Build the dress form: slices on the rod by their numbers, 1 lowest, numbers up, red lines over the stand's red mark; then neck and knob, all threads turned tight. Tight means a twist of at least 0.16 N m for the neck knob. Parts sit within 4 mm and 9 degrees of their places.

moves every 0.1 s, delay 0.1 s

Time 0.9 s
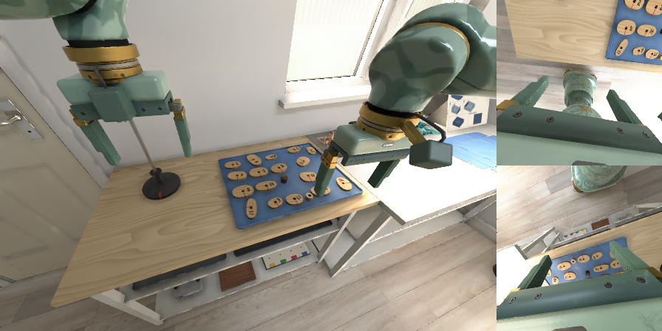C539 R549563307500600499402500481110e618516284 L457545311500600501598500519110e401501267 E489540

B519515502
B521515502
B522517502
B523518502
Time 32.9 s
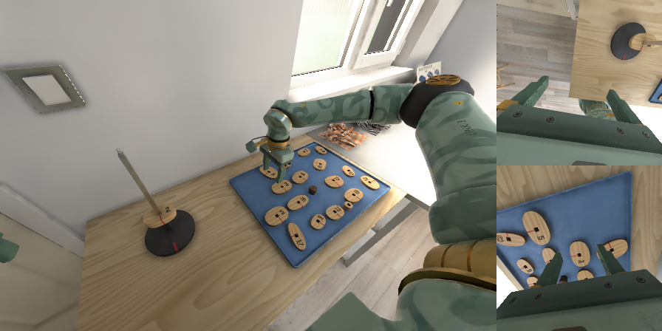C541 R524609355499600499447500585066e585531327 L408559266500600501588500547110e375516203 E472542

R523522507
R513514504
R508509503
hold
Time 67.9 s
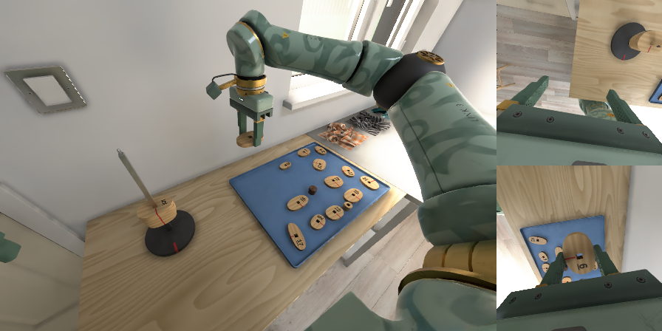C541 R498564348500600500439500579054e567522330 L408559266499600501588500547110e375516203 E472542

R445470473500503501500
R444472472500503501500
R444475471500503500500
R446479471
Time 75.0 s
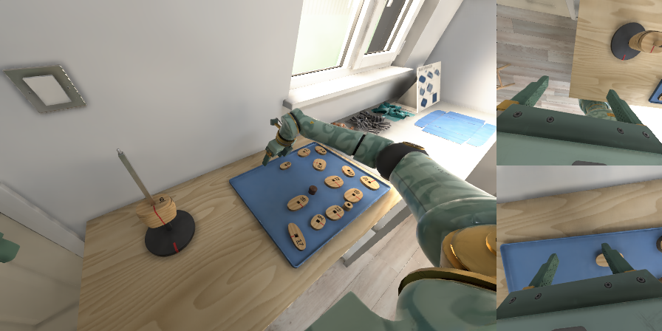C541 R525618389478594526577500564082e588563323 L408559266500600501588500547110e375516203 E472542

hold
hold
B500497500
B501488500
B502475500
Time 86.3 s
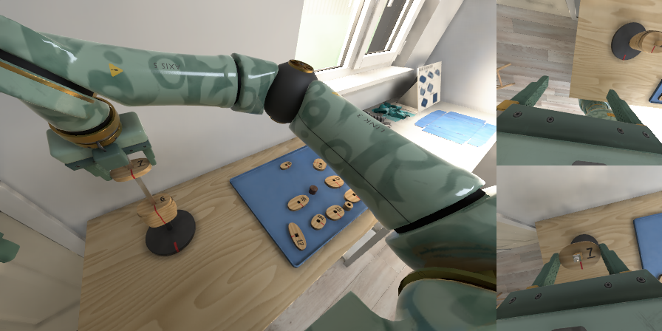C541 R438564315476590536583500556073e517524322 L408559266500600501588500547110e375516203 E472542

R501530498514500509500e506499503
R501529498514500510500e500496499
R500532498510500507500e496497497
R500534498506500504500e494497496
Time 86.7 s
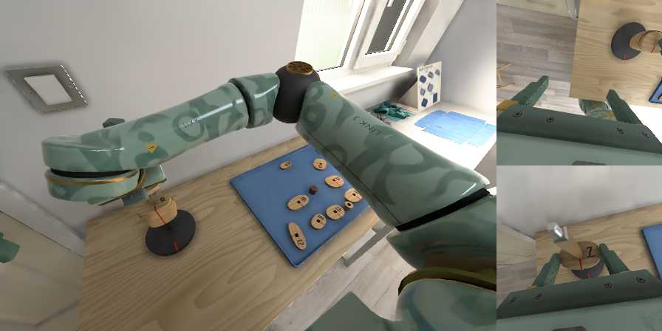C541 R438578315465577553583500555074e519525323 L408559266500600501588500547110e375516202 E472542

R500529498503500502500e493499496
R500523499501500500510e493500496
R500512499e497499498
hold
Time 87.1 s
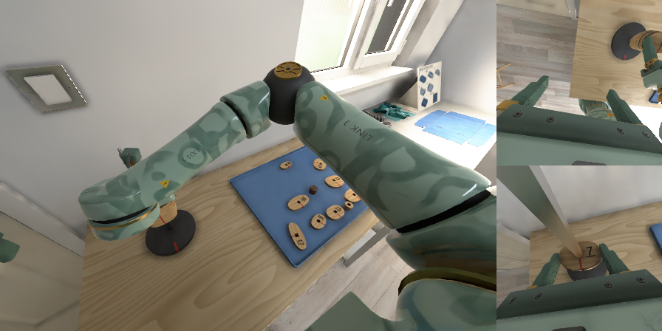C541 R438590315463574556583500556073e516525321 L408559266500600501588500547110e375516203 E472542

hold
hold
hold
hold
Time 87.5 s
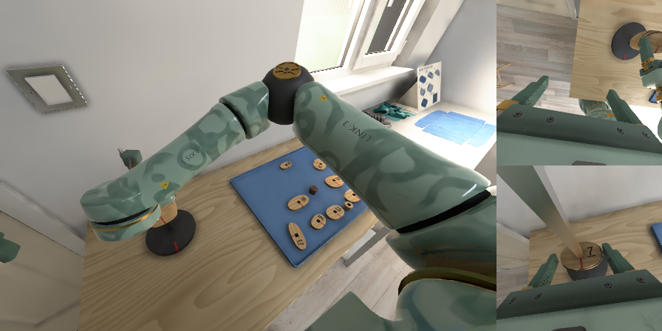C541 R438590315463574556583500556083e516525321 L408559266500600501588500547110e375516203 E472542

hold
R505494492e500489497
R512488483498500499500e501478494
R525482476493502496500e510475498
R537481477488506493491
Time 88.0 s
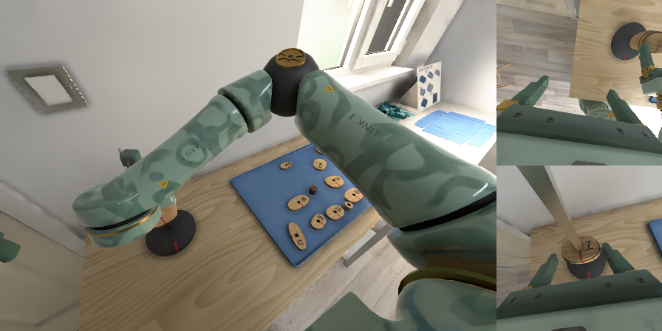C541 R441587310464576554583500555083e516521320 L408559266500600501588500547110e375516203 E472542

R546488492482510490500
R551496510478513488500
R551502523476516489500
R548505528476518490500
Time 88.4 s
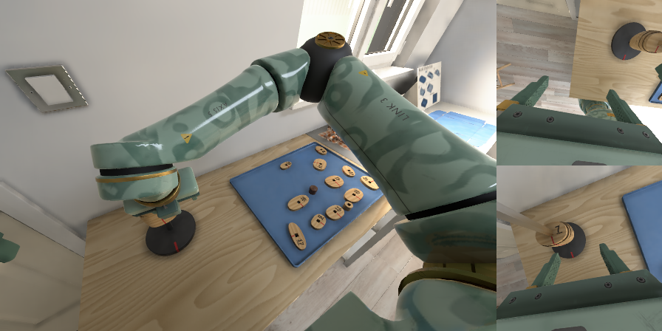C541 R460583309483591536591501542074e528517325 L408559266500600501588500547110e375516203 E472542

R547508532476520492500
R547509536477523494500
R548511540482526497500
R549512542488527499500
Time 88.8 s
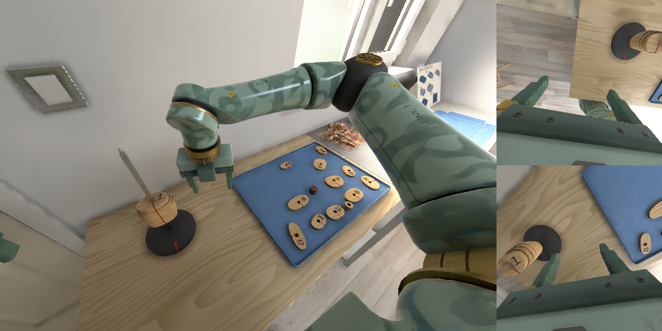C541 R480586323499600507599501512074e549524332 L408559266500600501588500547110e375516203 E472542

R548512543495528500500
R547513544499529499500
R545514544500529499500
R545515545500529499500
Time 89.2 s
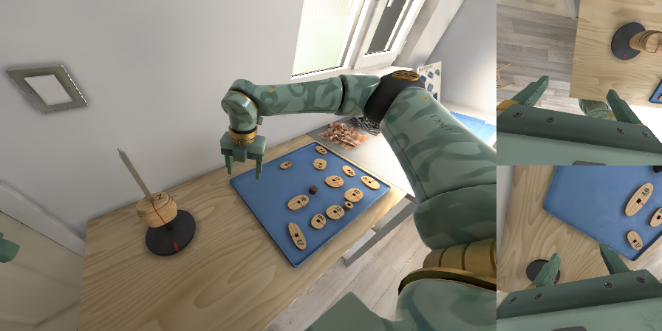C541 R499592342500600499596500472074e569530332 L408559266500600501588500547110e375516203 E472542

R544516545501529500500
R544517545501529500500
R543518545501527500500
R543519545501526499500
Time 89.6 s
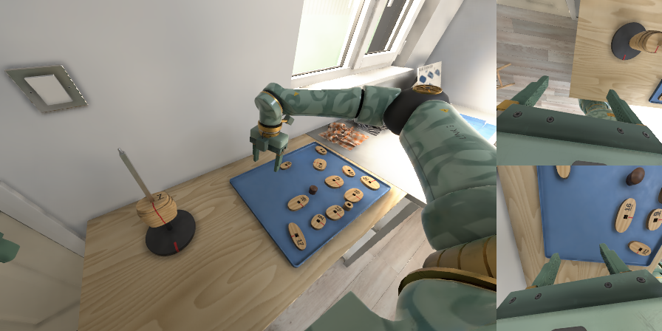C541 R517599361500600499576500435074e581535329 L408559266500600501588500547110e375516203 E472542

R542520544501524499500
R541522544501522500500
R539523541501519500500
R535524537501516500500
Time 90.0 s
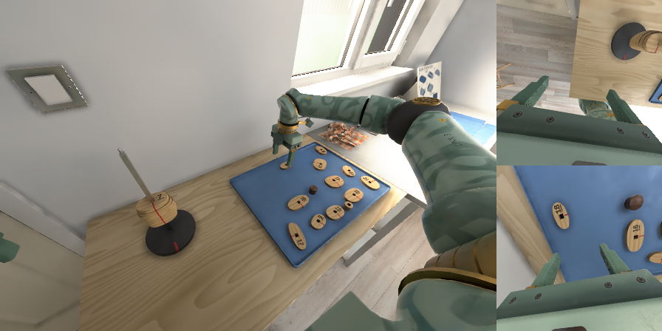C541 R535608380500600499549499413074e584541328 L408559266500600501588500547110e375516203 E472542

R527521529501512500500
R519517520501508500500
R511512512
R506508507501501499500
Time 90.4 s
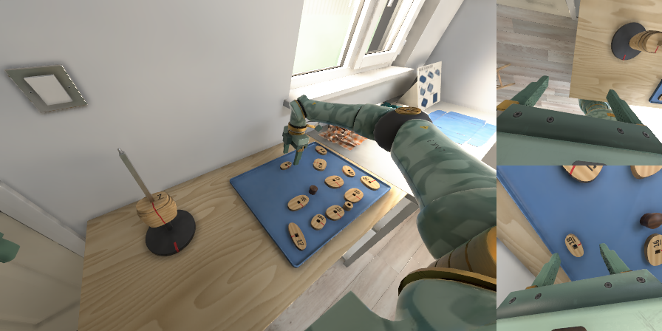C541 R546617391500600499535499406074e581546329 L408559266500600501588500547110e375516203 E472542

hold
hold
hold
hold
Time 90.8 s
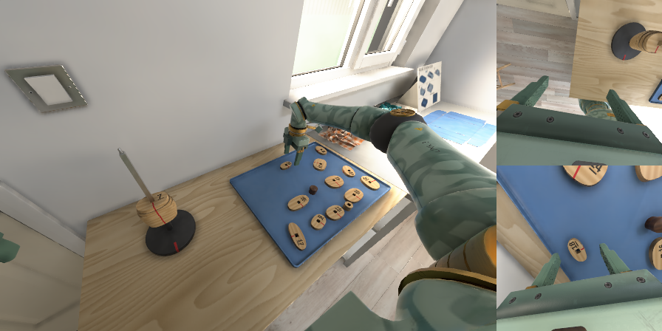C541 R546618392500600500534500406074e580547330 L408559266500600501588500547110e375516203 E472542

B500497500
B501489500
B502476500
B503463500
B504453500
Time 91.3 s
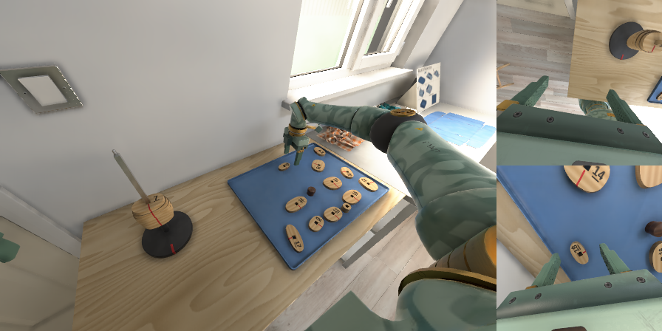C541 R547618392501600500534500406074e581547330 L408559266500600501588500547110e375516203 E472542

B505446499
B505442499
B505441500
B505442500
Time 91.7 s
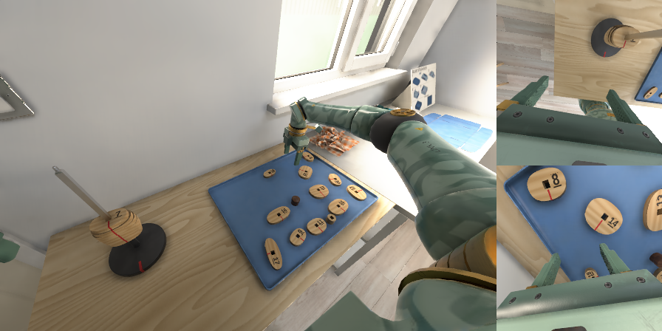C541 R546618392501600500534500406074e580547330 L408559266500600501588500547110e375516203 E472542

B505447500
B504455500
B503465500
B502477499
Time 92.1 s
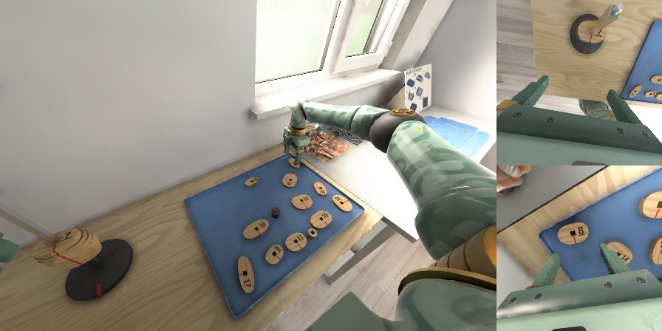C542 R546618392500600500534500406074e579547329 L408559266499600500588500547110e374516202 E472542

hold
hold
hold
hold
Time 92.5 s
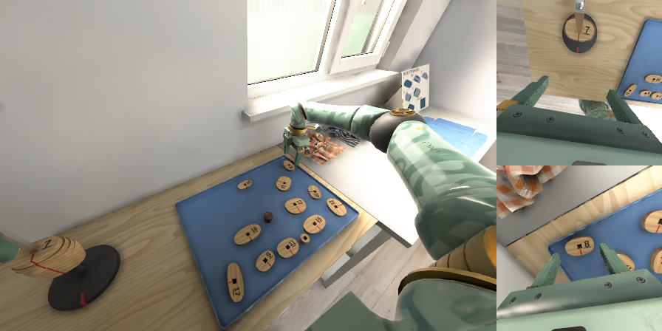C541 R546618392500600500534500406074e580547330 L408559266499600500588500547110e375516203 E472542

hold
hold
hold
R501508500
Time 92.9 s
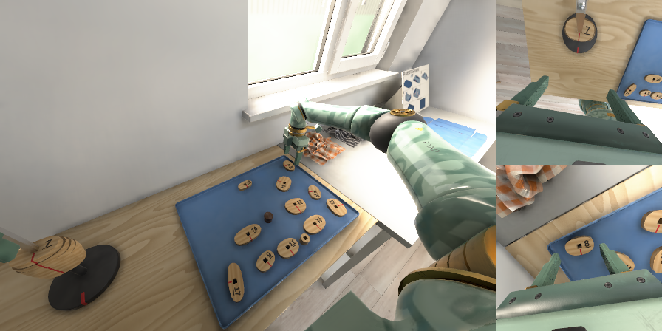C541 R546618392500600500534500406074e580547330 L408559266500600501588500547110e375516203 E472542

R501518500500499500500
R501523500
R500521500
R500517500501499501500
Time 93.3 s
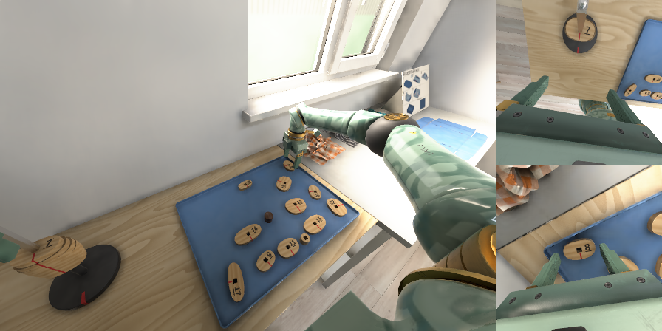C541 R547624392500600500535499406074e578550330 L408559266500600501588500547110e375516203 E472542

R500512500
R501506499500500500500
hold
hold
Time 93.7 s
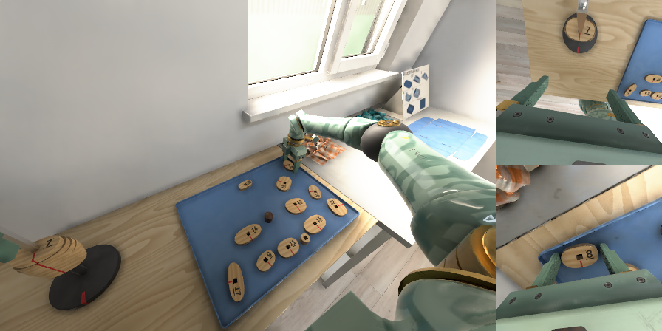C541 R547630392500600500536500407074e577553330 L408559266500600501588500547110e375516203 E472542

R500499500500500500489
hold
hold
hold
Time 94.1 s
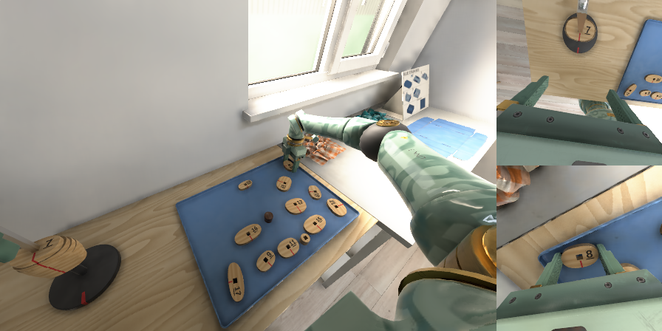C541 R547630392500600500536500407065e577553330 L408559266500600501588500547110e375516203 E472542

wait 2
R500487499
R499474497500499500500
R492459490501496500500
R484451480500492500500
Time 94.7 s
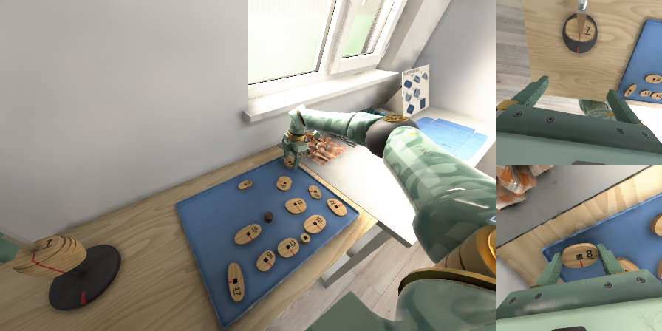C541 R546623391500600500537500407065e579550330 L408559266500600501588500547110e375516203 E472542

R476449470500488500500
R471452463499484500500
R467455459499480500500
R464458457499478500500
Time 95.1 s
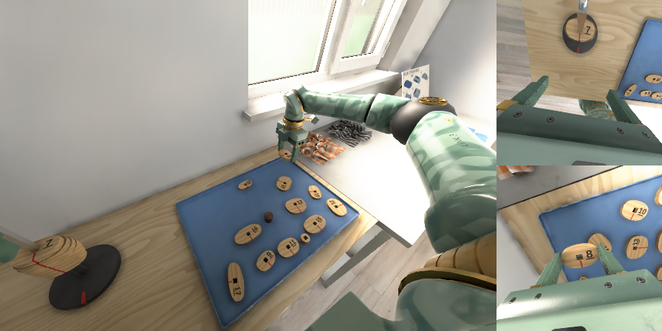C541 R536603378500600501554501416065e586540327 L408559266500600500588500547110e375516203 E472542

R462461455499476500500
R461463454499475500500
R459464454499473500500
R458466454499472500500
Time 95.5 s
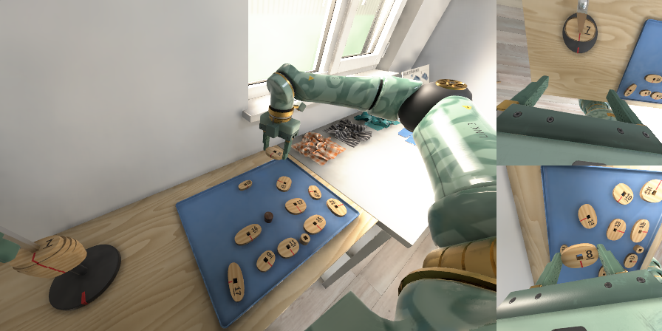C541 R520586360500600501580501439065e586532327 L408559266500600500588500547110e375516203 E472542

R458467453499472500500e474477505
R457467453499471500500
R456468454499471500500
R455470454499471500500
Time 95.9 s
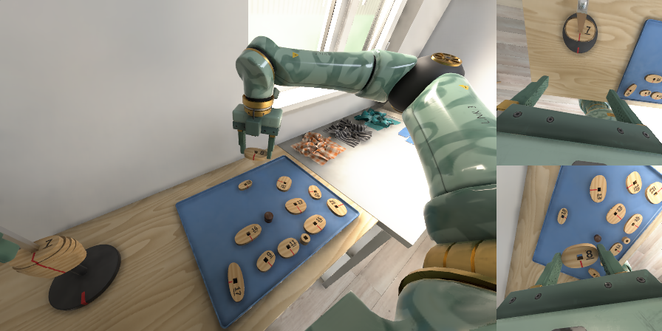C541 R503573341500600501597500476065e576523329 L408559266500600501588500547110e375516203 E472542

R455470454499472500500
R454470454499473500500
R452471455499474501500
R451472457499475501500
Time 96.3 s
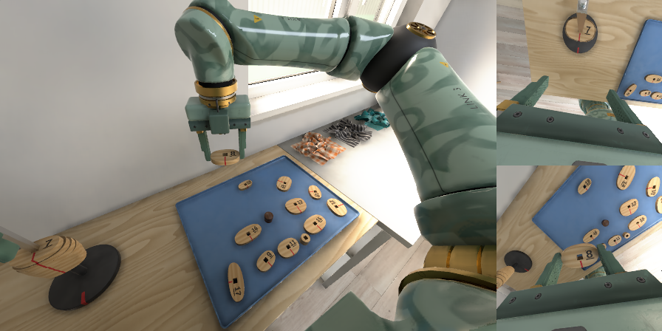C541 R484560322501600501599499516065e559514329 L408559266499600501588500547110e375516203 E472542

R449473459499477500500
R447473461500479500500
R445475467500482501500
R446477476499486501500
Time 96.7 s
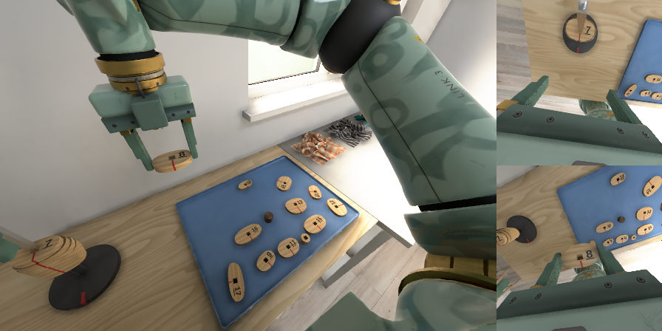C541 R463549306501600501589499546065e536505322 L408559266499600500588500547110e375516203 E472542

R454484490499491501500
R465491502500496501500
R478495507
R488498508
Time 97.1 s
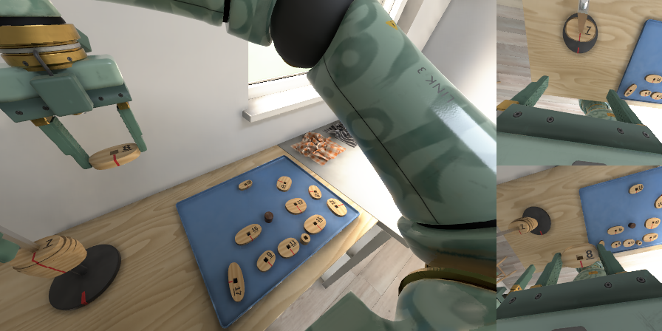C541 R446544303501600500583499555065e518501311 L408559266500600501588500547110e375516203 E472542

R495499505
hold
hold
hold
B500502500
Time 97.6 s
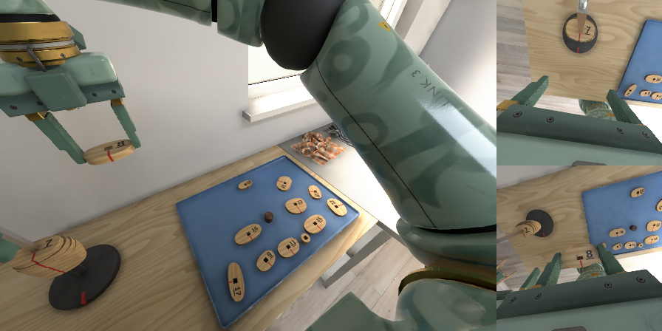C541 R444543305500600500583500555065e515501309 L408559266500600501588500547110e375516203 E472542

B499508500
B498518500
B498527500
B497536500
